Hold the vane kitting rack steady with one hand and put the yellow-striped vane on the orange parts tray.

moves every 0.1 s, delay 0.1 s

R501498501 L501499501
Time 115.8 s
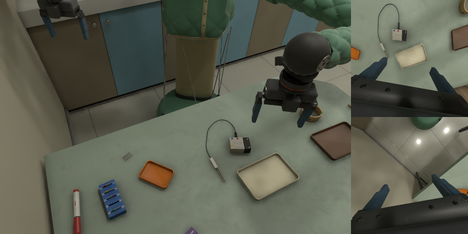C548 R411620444500600500599500484110e336584544 L572636360500600500599500485110e668608438

R502500497499499500500 L497500500500501501500
R504504492498498499500 L490501498499503501500
R508510481495497498500 L477505495498505503500
R511516470492495497500 L463508492497508504500
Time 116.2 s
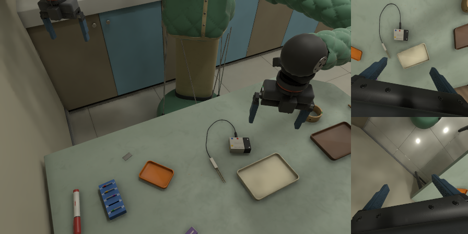C548 R413622440502600497599498487110e337584542 L566637359498600499598502481110e665609436

R514520463491493496500 L455511491497510505500
R515522459490492496500e506501473 L450512490497511505500e465509481
R515522458489492496500e506501473 L449512490496511506500e465509480
R516521458488492496500e506503473 L450511490495511506500e465510481
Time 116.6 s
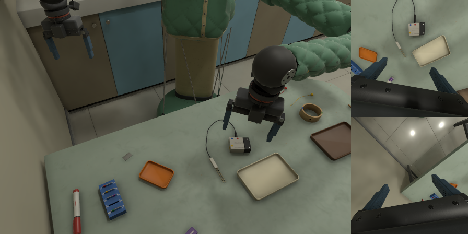C548 R419632423509598484600491498110e338585533 L546643354490599496594507466110e652612429

R516521459488492496500 L450511490495512505500
R516521458488493497500 L449511490495512505500
R516522457488493497500 L448512489495511505500
R516522457488493497500e508509471 L449512488494511506460
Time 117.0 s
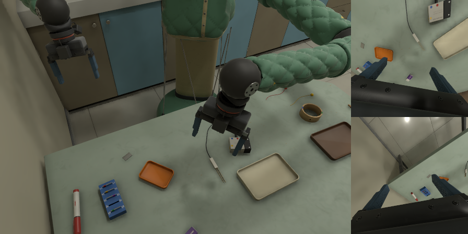C548 R425642404516594470599487511110e341588523 L524648349483598491586511450110e638617422

R515521458488493498500e509509471 L451511489494511505460
R516521458487492498460e510511469 L450511490494511505460e459511488
R516521459487493498460e511513470 L450511490494511505460e458510490
R515520459487493498464e512514469 L450511489493511505460e456509490
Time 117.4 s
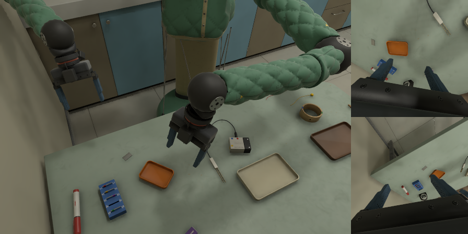C548 R431652386523587457596486524082e344591513 L502654343474596487575512435070e622620417

R515521458487494499500e513516468 L450511489493511504460
R515521457487494499500e515517466 L449511489493510504460
R516521459487494499500 L450511489493510505465
R516520458486494500500 L450511489492511505500
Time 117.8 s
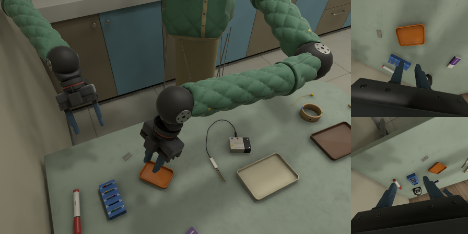C548 R437661368529578445593490535068e349597502 L480659338466593483564509423012e606623414

R515521460487494500500 L452513490492510504500
R515520461488495500500 L453515490492509503500
R514520463489496500500e519520469 L458518491493508503500
R513519466489496500500 L462521492494508503500
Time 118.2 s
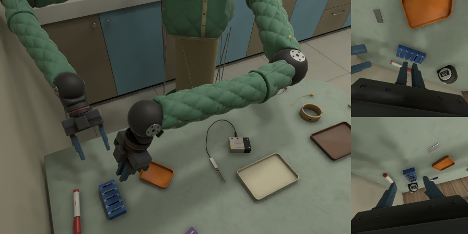C548 R443671352534568435590496543068e356605491 L460666333459589479552504415012e589628414

R511515473491497500500 L471518494495506503500e464511503
R508511482494498500500 L480512497496504502500
R505504491 L491504498
R503500497498500500500 L498500500
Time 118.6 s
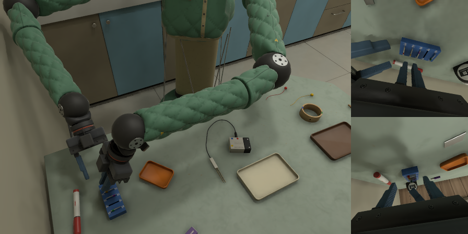C548 R446676343537562431589499546068e360610485 L450673331456587478546501411012e580631414

hold
hold
hold
hold
R502498502
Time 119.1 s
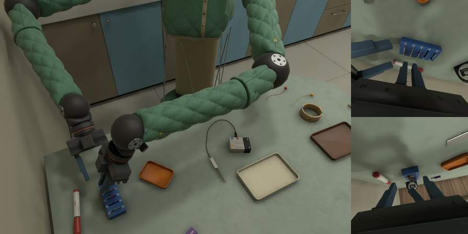C548 R446676342536561430589500546068e360610485 L450673331456587477546500411012e580631415

R503497502 L502497502
R503497502 L502496502
hold
hold
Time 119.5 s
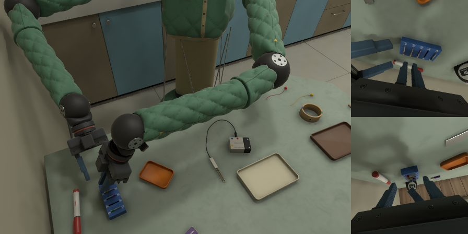C548 R446676343536561430589500546068e360610485 L450672331456587477546500411012e580630414

hold
R504504499 L501501501
R507511496500500501500 L502505502499500500500
R509516493 L503509502
R509517492 L504511502
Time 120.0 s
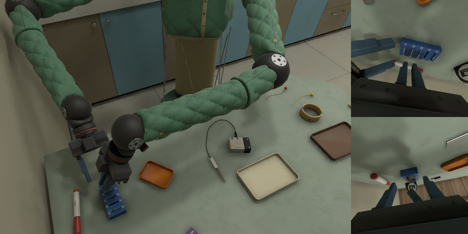C548 R447679341536562430589500546068e362612483 L450674331456587477546500411012e581632415

R508514493 L503511502
R504508496500500500460 L502509502500501500500
R503503499500500500460 L502507502
R502500501500500500460 L502506501
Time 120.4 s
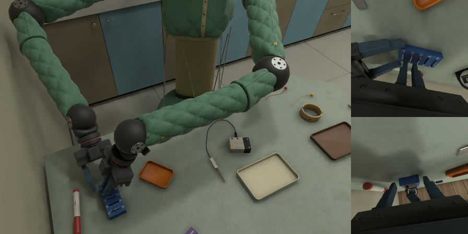C548 R449685338536562430589500546064e364615480 L451679332456587477546500411012e581634415

R502499501500500501490 L501504501
R502499501500500501490 L501502501
R502499501500500500490 L501500501
hold
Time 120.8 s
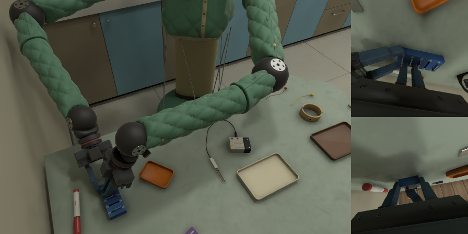C548 R450685338536562430589500546050e364615480 L451682332456587477545500411012e581636415

hold
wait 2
L501498501500500501488
hold
hold
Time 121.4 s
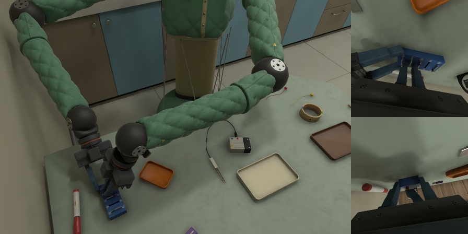C548 R450685338536562430589500546050e364615480 L451682331455586477545500411003e582636416

hold
L501497501
L501495501
L501491501
L501487502
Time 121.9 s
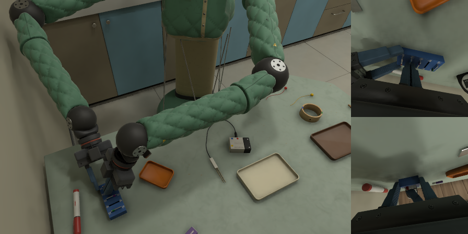C548 R450685338536562430589500546050e364615480 L451681331455586477545500411002e581635415

L501484502
L501483501
L502487500
hold
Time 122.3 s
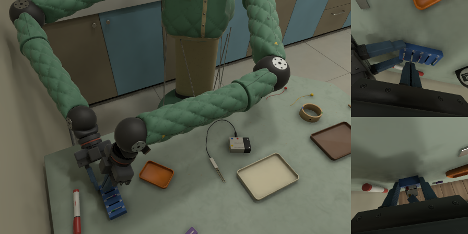C548 R450685338536562430589500546050e364615480 L451675332455586477545500411002e582633415

L501498501
hold
hold
L507496504501500500500e496500500
L515495507503500502500e506501499
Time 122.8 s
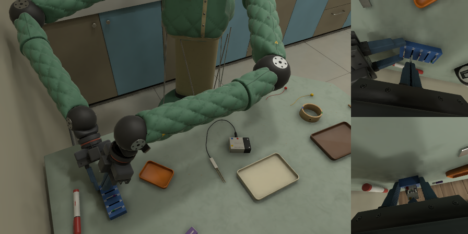C548 R450685338536562430589500546050e364615480 L451675332455586477545500411002e583633415

L525494510507500504500e517508501
L531495514511500506500
L533497515514500508500
L531498515516500508500
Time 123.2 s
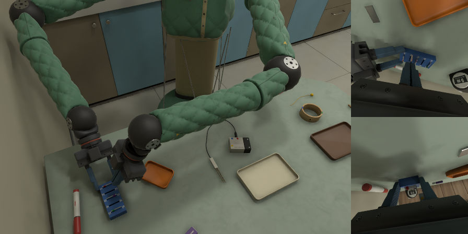C548 R450685338536562430589500546050e364615480 L462673336450585487546513412002e596637416

L530500515517500508500
L530500516517500508500
Re506499493 L530504515516501508500
L530507514515501507500
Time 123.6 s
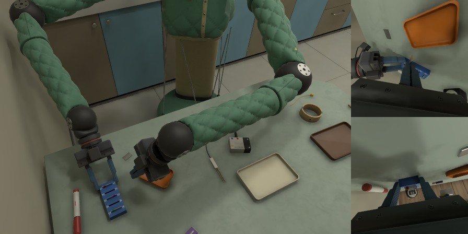C548 R450685338536562430589500546050e364615480 L474674342440580506543539418002e607645419

L527513513513500506500
L524517511510500505500e510519508
L515516508506501503500
L509512504
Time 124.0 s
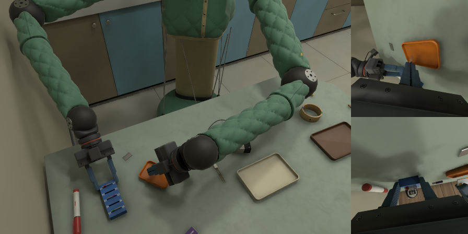C548 R450685338536562430589500546050e364614480 L485680347434572519538555426002e614652423

L503508503501500500500
L502504501
hold
hold
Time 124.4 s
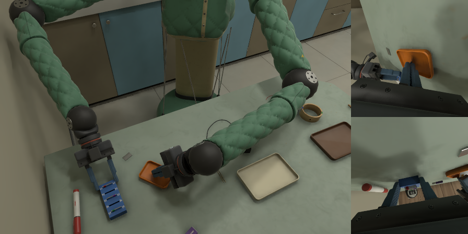C548 R450685338536562430589500546050e364614480 L486684348433572521538556427002e615654424

R501499501500500501518 L501498501500500500510
hold
hold
hold
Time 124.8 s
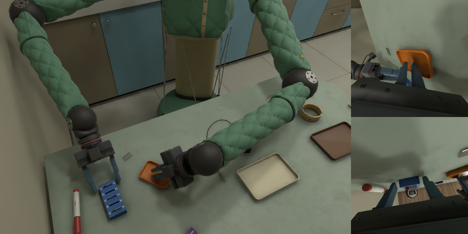C548 R450685338536562430589500546068e364614480 L486684348433572521538557427012e615654424

R502497502
R501494504 L502495500
R499489507 L504489500
R496480512 L507478499
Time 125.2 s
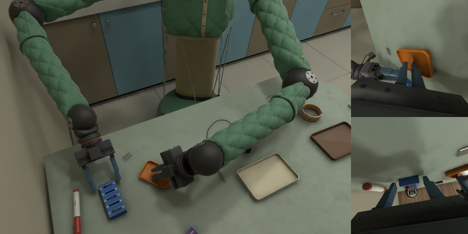C548 R449684339536562430589501546068e364614480 L486683347433572521538557427012e615653423

R494470517 L509467499
R491461519 L509457499
R492458520 L509453498e497478492
R494465516 L508461498
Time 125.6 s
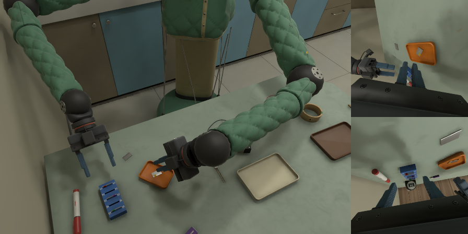C548 R445669346536562430589501546068e357607488 L489666347433572521538556427012e618646421

R497477510 L505474499
R500490504 L502489500
L501495500
hold
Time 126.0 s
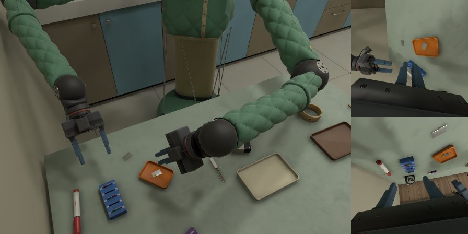C548 R444664348536562430589501546068e355604491 L491660346434572521538557427012e618643421

hold
hold
hold
R502497502
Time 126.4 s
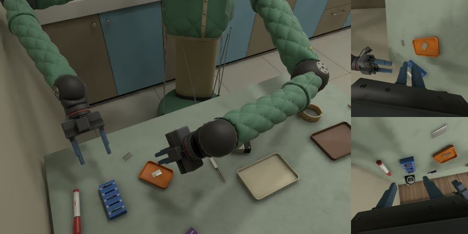C548 R444663349536562430589501546068e355604491 L491659346434572521538556427012e618643421

L502498501
hold
hold
hold
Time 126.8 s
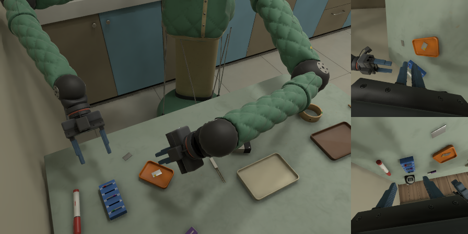C548 R444663349536562430589501546068e355604491 L491659346433572521538557427012e618643421

hold
hold
hold
hold
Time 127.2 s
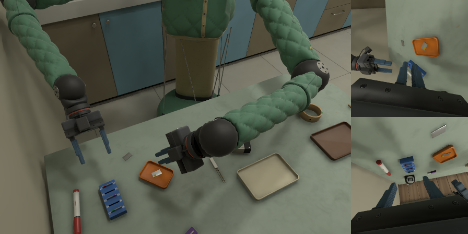C548 R444663349536562430589501546068e355604491 L491659346433572521538557427012e618643421

hold
hold
hold
hold
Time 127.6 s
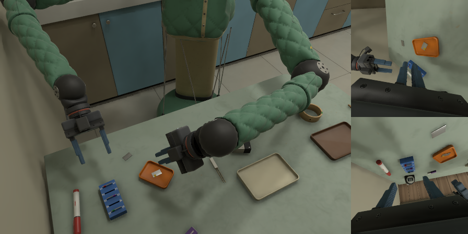C548 R444663349536562430589501546068e355604491 L491659346433572521538557427012e618643421

done
